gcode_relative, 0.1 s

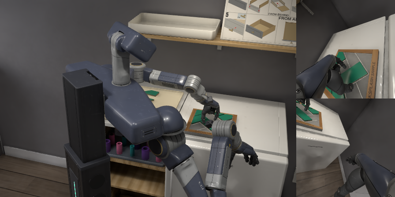R 383 -271 947, 0 0 -100, 100 0 0, 96, tips 15 -12 123, 21 106 124, 4 106 125, -13 107 122, -28 104 102. L 568 97 907, -2 1 -100, -100 6 2, 35, tips 15 -13 124, 15 -81 125, 7 -44 65, -10 -41 58, -22 -41 52. Base. Camera -509 -1020 1808, 48 75 -46, 84 -54 1

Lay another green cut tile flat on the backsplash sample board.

T2 G91 G1 X-5.1 Y19.0 Z3.5 A0.0 B0.0 C0.2 S33.9
T2 M100 (middle) 0.0 0.3 2.7
T2 M100 (ring) 0.1 -1.3 3.6
T2 M100 (little) -0.1 -1.1 2.3
